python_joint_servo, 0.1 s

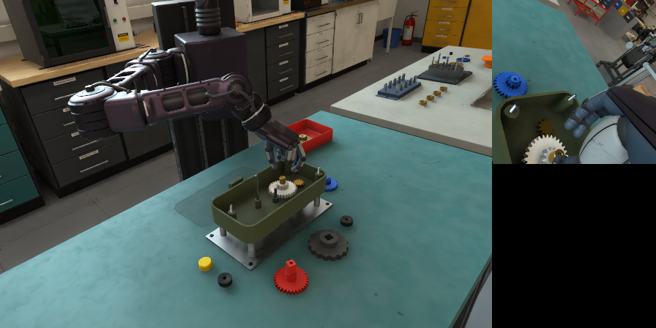R joints 92 35 -87 119 74 -61 32, 436 26 120, 0 0 -100, 55 83 0, 29, tips 13 19 104, 20 61 106, 5 61 106, -8 34 51, -18 34 46. Torso joints 603. Camera 1030 -273 518, -81 29 -51, 37 93 -6
arm.servo_j([1.598, 0.615, -1.514, 2.085, 1.298, -1.058, 0.565])
arm.gripper.move(0.029)
arm.move_thumb(0.013, 0.019, 0.104)
arm.move_index(0.020, 0.061, 0.106)
arm.move_middle(0.005, 0.061, 0.106)
arm.move_ring(-0.008, 0.034, 0.051)
arm.move_little(-0.018, 0.034, 0.046)
torso.move(0.603)

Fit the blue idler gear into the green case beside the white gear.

arm.servo_j([1.634, 0.506, -1.524, 2.068, 1.275, -1.081, 0.668])
arm.gripper.move(0.037)
arm.move_thumb(0.013, 0.015, 0.104)
arm.move_index(0.020, 0.064, 0.105)
arm.move_middle(0.005, 0.064, 0.105)
arm.move_ring(-0.008, 0.034, 0.053)
arm.move_little(-0.017, 0.033, 0.049)
torso.move(0.599)
